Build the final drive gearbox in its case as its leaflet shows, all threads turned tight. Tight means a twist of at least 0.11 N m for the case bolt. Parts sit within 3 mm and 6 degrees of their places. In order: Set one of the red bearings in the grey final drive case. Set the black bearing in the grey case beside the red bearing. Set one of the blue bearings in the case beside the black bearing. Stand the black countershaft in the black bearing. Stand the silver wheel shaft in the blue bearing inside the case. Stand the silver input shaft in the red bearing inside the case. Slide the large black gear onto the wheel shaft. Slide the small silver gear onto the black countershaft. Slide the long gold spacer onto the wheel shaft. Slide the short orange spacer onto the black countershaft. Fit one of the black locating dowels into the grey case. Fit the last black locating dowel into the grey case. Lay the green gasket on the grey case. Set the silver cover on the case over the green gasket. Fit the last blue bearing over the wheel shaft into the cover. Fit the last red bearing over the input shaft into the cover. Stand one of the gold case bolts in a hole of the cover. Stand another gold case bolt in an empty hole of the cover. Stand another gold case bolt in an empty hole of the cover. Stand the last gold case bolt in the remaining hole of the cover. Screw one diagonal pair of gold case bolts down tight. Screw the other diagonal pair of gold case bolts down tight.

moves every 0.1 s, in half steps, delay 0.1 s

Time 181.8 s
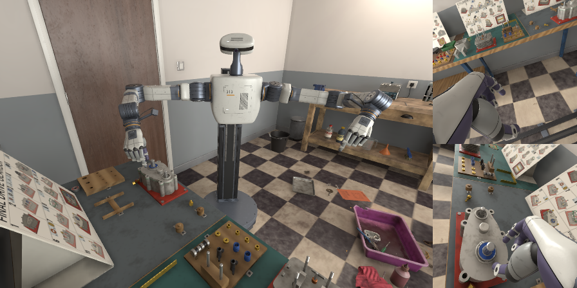C524 R424605437520598504513501401026t515518625i515575625m506543574r491540566l479539560e387555538 L633589446474595517557501582041t515492624i515415626m507456574r490460566l478461560e666560536

R426512488500562507500
R426512488500564507500
R427512486503564507500
R427514486503564507500
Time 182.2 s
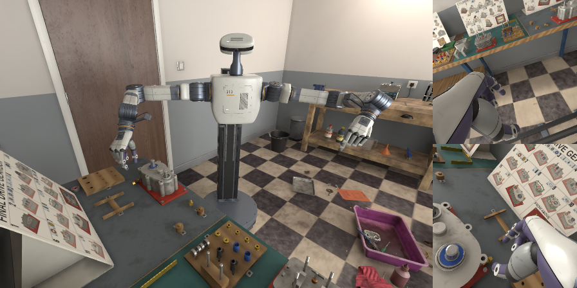C524 R407608434515599495464501407026t515518625i515575625m506543574r491540566l479539560e387555539 L633589446474595517557501582041t515492624i515415626m507456574r490460566l478461560e666560536

R425514485503564507500
R425514485504564508500
R425514485505564506500
R425514485505564503500e511480445 Le502500501
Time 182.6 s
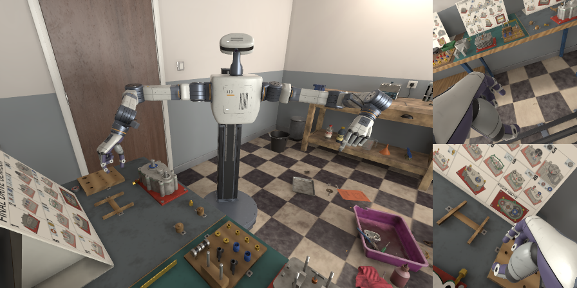C524 R393610431509599492431501428026t515518625i515575625m506543574r491540566l479539560e388554534 L633589446474595517557501582041t515492624i515415626m507456574r490460566l478461560e666560536

R427516486505564503500e516478438
R425512485507564505500e520480429
R427516486508562503500e524488427 Le502492501
R428516485508562503500e531490419
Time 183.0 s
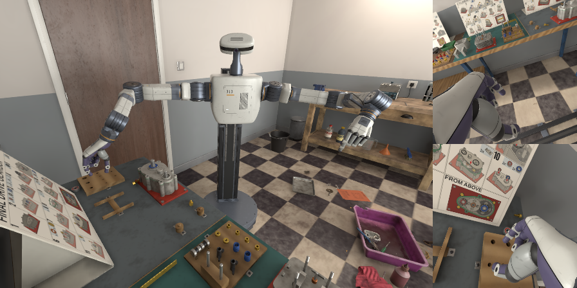C524 R378613428503600493406501466026t515518625i515575625m506543574r491540566l479539560e391550522 L633590447474595517557501582041t515492624i515415626m507456574r490460566l478461560e666561536

R428518485506562502500e539492415
R431518487506560502500
R436518488506554502500
R452522489504544501500
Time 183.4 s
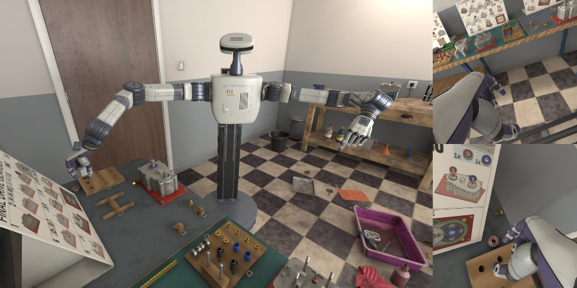C524 R362617425500600497401501510026t515518625i515575625m506543574r491540566l479539560e399549504 L633589446474595517557501582041t515492624i515415626m507456574r490460566l478461560e666559536

R467526492503532499500
R482522498502520501500
R490510500
hold
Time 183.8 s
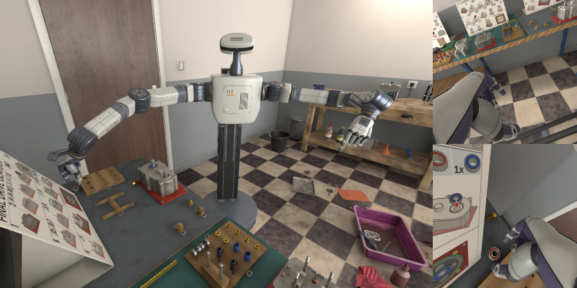C524 R355622423500600500406500534026t515518625i515575625m506543574r491540566l479539560e409555491 L633589446474595517557501582041t515492624i515415626m507456574r490460566l478461560e666559536

hold
hold
R500514500t500504500i500497500
R502526501t500513498i501488498m500500498r499500498l500500498
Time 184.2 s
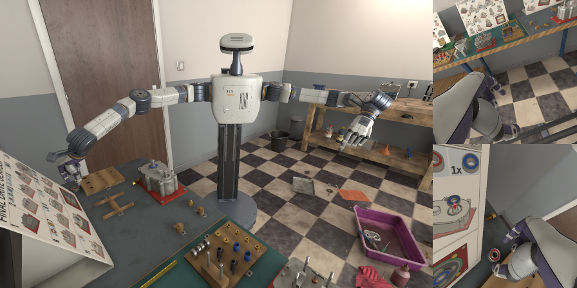C524 R355622423500600500406500535026t515518625i515575625m506543574r491540566l479539560e409555490 L633589446474595517557501582041t515492624i515415626m507456574r490460566l478461560e666559536

R503532499t500505499i500496499m500501500r499500500l500500499
R500528500t501513497i501487497m500500498r500500498l500500498
R500522500t500496501i499503501m500500501r500500501l500500501
R500514500i499504501
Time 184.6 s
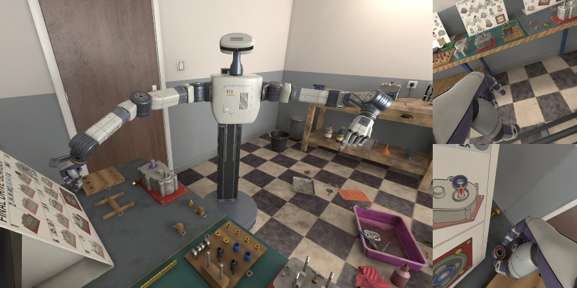C524 R355628423500600500406500535013t516527623i516567624m506544573r490540565l479539558e410558489 L633589446474595517557501582041t515492624i515415626m507456574r490460566l478461560e666559536

R503510499t499492502i499507502
hold
R500502500
hold
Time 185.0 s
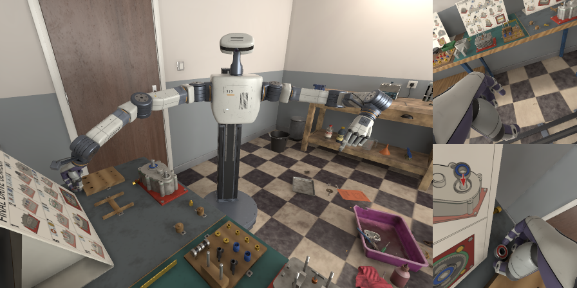C524 R355629423500600500406500535019t515523625i515571626m506543574r490540566l478539559e411559489 L633589447474595517557501582041t515492624i515415626m507456574r490460566l478461560e666559536

Rt500506500i500495500
hold
Rt500507500i500494500
Rt500506500i500494500
Rt500504499i500496499
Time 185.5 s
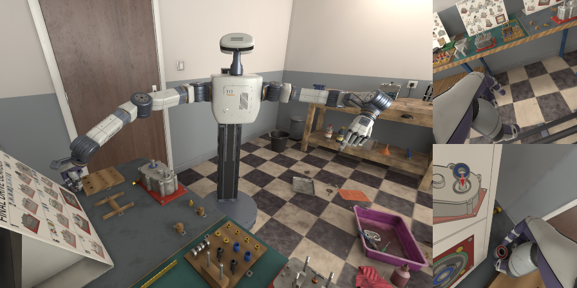C524 R355629423500600500406500535014t515527625i515568626m506543574r490540566l478539559e411559489 L633589447474595517557501582041t515492624i515415626m507456574r490460566l478461560e666559536

R500504500501500498500t501507498i501493498m500500498r500500498l500500498
R500500500m500500497r500500497l501500497
R501484498500494500500t500508498i501491498m500500497
R506462499500484500500m500500497r500500497l501501498
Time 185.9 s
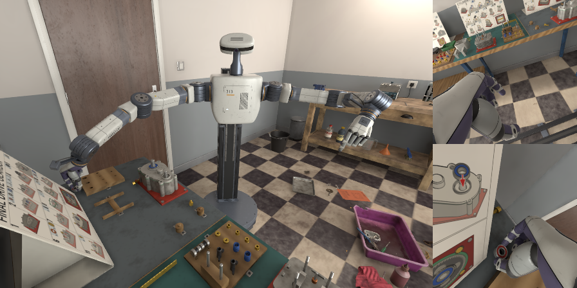C524 R355629423500600500406500535012t515528625i515567626m506543572r490540564l479539557e411560489 L633589446474595517557501582041t515492624i515415626m507456574r490460566l478461560e666559536

R519442501500470500500m500500497r500500497l500500498e455448552 Le500502500
R539434500500456500500e450442570
R566438499500444500500m500500497r500501498l500501498
R589446498500436500500
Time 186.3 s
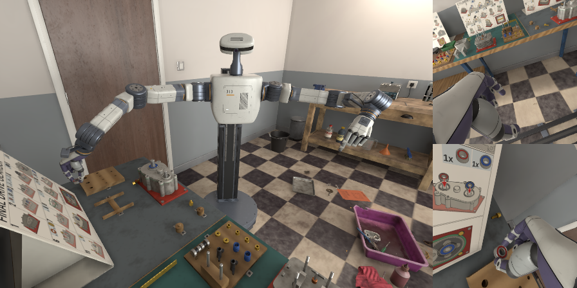C524 R361617423500600500401500510012t515528625i515566626m507544569r490540561l479539555e403550498 L633589447474595517557501582041t515492624i515415626m507456574r490460566l478461560e666559536

R603460495501434498500
R610470495499432497500
R613478495499430497500r500501499
R612480496501430498500
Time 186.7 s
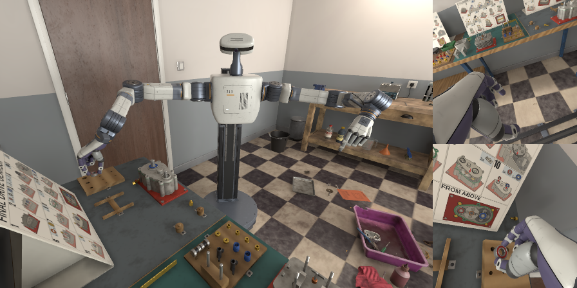C524 R382609423500600500407500463012t515528625i515566626m507544567r490541560l479541554e394547513 L633589446474595517557501582041t515492624i515415626m507456574r490460566l478461560e666560536

R612482496500432500500
R612484496498432499500e494498520
R612484496499432497500
R610482495501432498500
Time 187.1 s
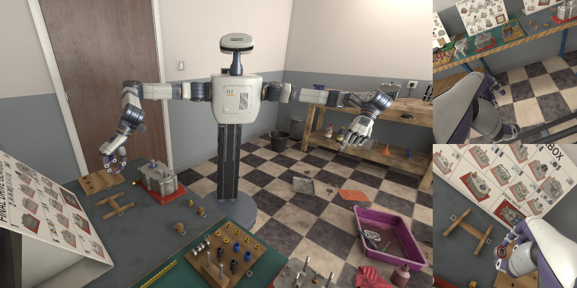C524 R408605422500600499441499420012t515528625i515566626m507544567r490542559l479541554e391548520 L633589446474595517557501582041t515492624i515415626m507456574r490460566l478461560e666559536

R612484496501432498500
R610484495501434498500
R607484496501434498500
R604486496499436497500e509486480
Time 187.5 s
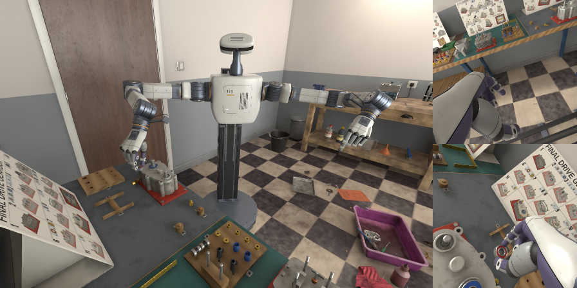C524 R428602422500600500479500402012t515528625i515566626m507544567r490542559l479541554e392547519 L633589446474595517557501582041t515492624i515415626m507456574r490460566l478461560e666559536

R594490497499442497500e510482478
R582494498499450497500
R557506498501464498500
R537516499500476500500
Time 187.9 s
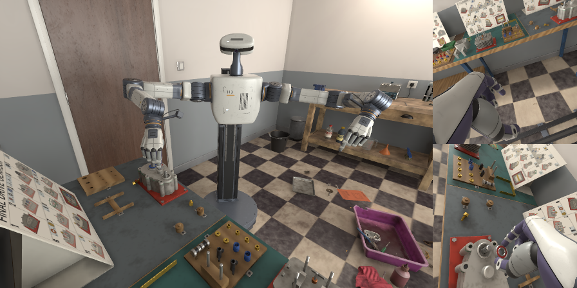C524 R447600422500600500519500402012t515528625i515566626m507544567r490542559l479541554e394544514 L633589446474595517557501582041t515492624i515415626m507456574r490460566l478461560e666560536

R517514500500488500500
hold
R500500500
hold
hold
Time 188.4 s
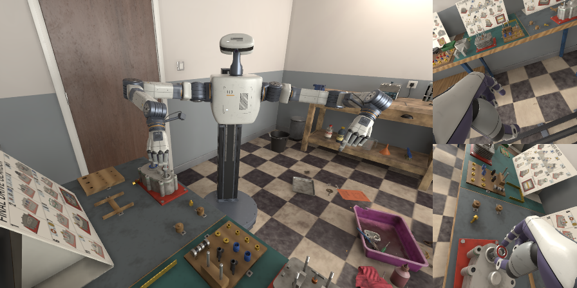C524 R450602422500600500526500404012t515528625i515566626m507544567r490542559l479541554e395544512 L633589446474595517557501582041t515492624i515415626m507456574r490460566l478461560e666560536

R500500500498500499500
R500502500496500499500
R500506500496500499500
R500512500
R500518500
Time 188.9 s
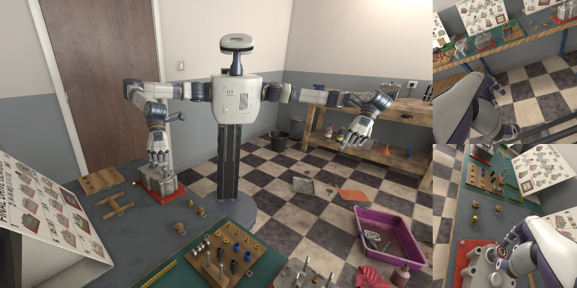C524 R450603421501600498526497404012t515528625i515566626m507544567r490542559l479541554e395545512 L633589446474595517557501582041t515492624i515415626m507456574r490460566l478461560e666560536

R500522500
R500524500
R500524500
R500520500
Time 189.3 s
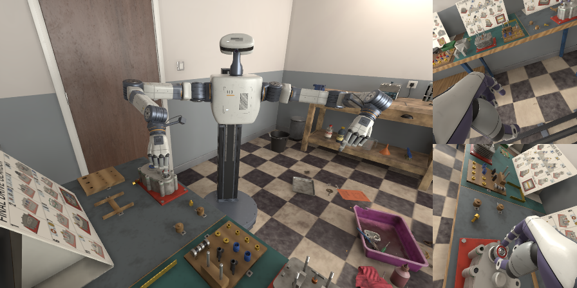C524 R450607421501600498526498404012t515528625i515566626m507544567r490542559l479541554e395546512 L633589446474595517557501582041t515492624i515415626m507456574r490460566l478461560e666560536

R500514500
R500508500
hold
hold
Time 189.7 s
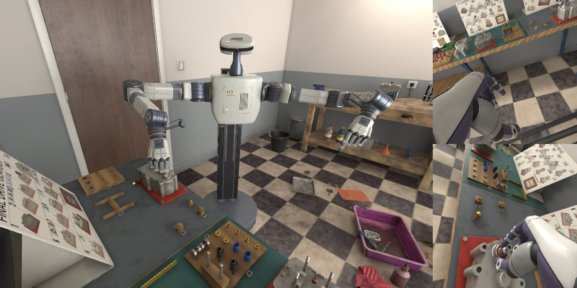C524 R450610421501600498526498404012t515528625i515566626m507544567r490542559l479541554e395547512 L633589446474595517557501582041t515492624i515415626m507456574r490460566l478461560e666560536

hold
Rt501504499i501496499
Rt501500500i500499500
Rt500498500i500502500
Rt500496500i500504500
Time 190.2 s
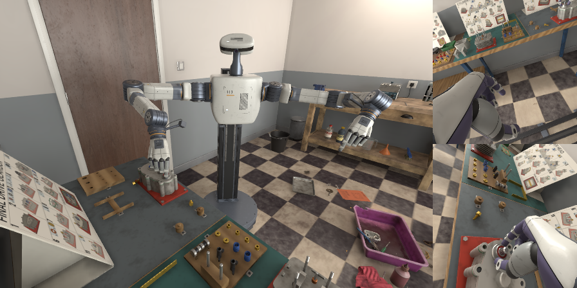C524 R450610421501600498526498404013t515527625i515567626m507544567r490542559l479541554e395547512 L633589446474595517557501582041t515492624i515415626m507456574r490460566l478461560e666560536

hold
Rm500500501r500500501l500500501
Rm500500504r500500502l500499502
Rm500500505r500500503l500498503
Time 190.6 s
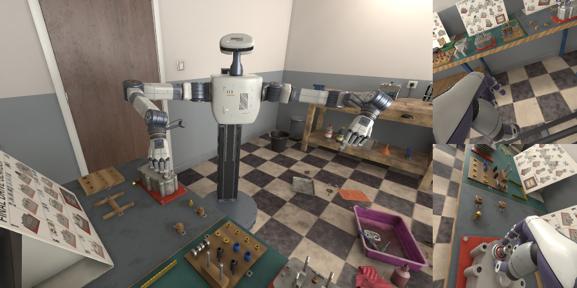C524 R450610421501600498526498404018t515524625i515570626m507544567r490542560l478541554e395547512 L633589446474595517557501582041t515492624i515415626m507456574r490460566l478461560e666560536

Rm500500502r500500503l500499504
Ri500499500m500500502l501499503
R500498500m500500502r500500502
R500494500r500500502l501500501
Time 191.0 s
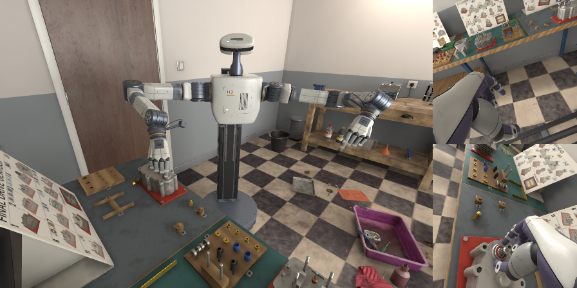C524 R450610421501600498526498404018t515523625i515570626m507543572r490542563l479539558e395547512 L633589446474595517557501582041t515492624i515415626m507456574r490460566l478461560e666560536

R500490500m500500502l500500501
R500488500r500499501
R500490500
Rr500499501
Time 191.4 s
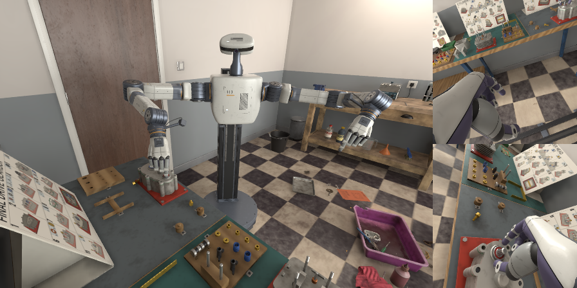C524 R450608422501600498526498404018t515523625i515570626m507543573r490541565l479539559e395546512 L633589446474595517557501582041t515492624i515415626m507456574r490460566l478461560e666560536

hold
hold
R497484501503508499500
R497470505504516501500
R493460514507530500500
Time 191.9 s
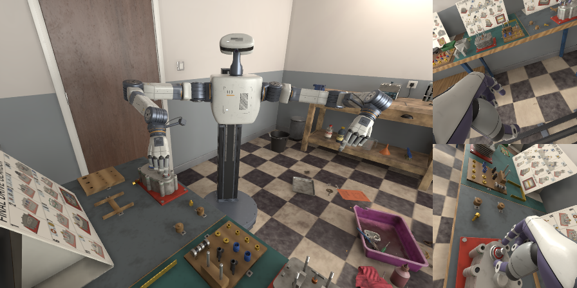C524 R450607422501600499524498403018t515523625i515570626m507543573r490540566l479539559e395546512 L633589446474595517557501582041t515492624i515415626m507456574r490460566l478461560e666560536

R484460528512544501500
R472462541516556499500e497486512
R465468551518562498500e494488515
R460474558518564495500e494492520
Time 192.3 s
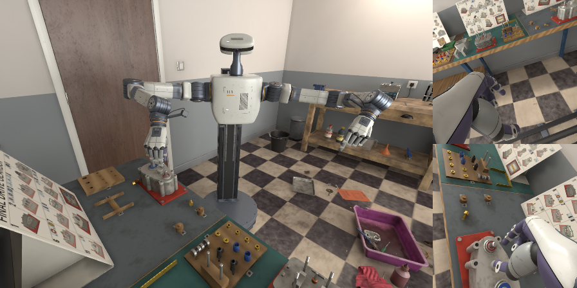C524 R447599427502600506495506400018t515523625i515570626m507543573r490540566l479539559e394544514 L633589446474595517557501582041t515492624i515415626m507456574r490460566l478461560e666560536

R461478561516564494500
R460484562517566492500
R457490563517566490500
R457506563515564489500
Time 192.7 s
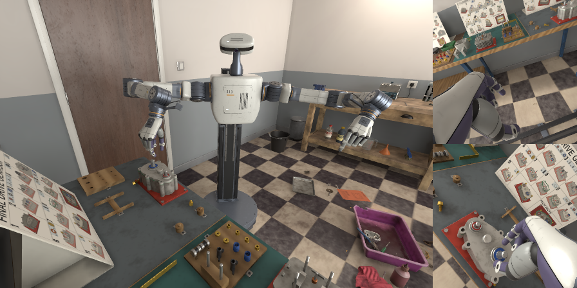C524 R439594440511598514452518414018t515523625i515570626m507543573r490540566l479539559e392544519 L633589446474595517557501582041t515492624i515415626m507456574r490460566l478461560e666560536

R460522562513564487500
R465540554512566486500
R469554545510566485500
R477566533509564484500
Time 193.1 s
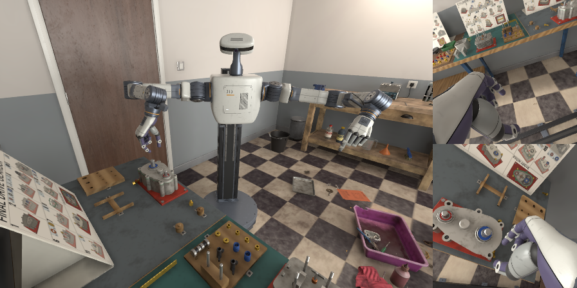C524 R431597452528595514421531447018t515523625i515570626m507543573r490540566l479539559e389548527 L633589446474595517557501582041t515492624i515415626m507456574r490460566l478461560e666560536

R483572525505564482500
R489570517503560485500
R493564510502554487500
R498552506500542490500
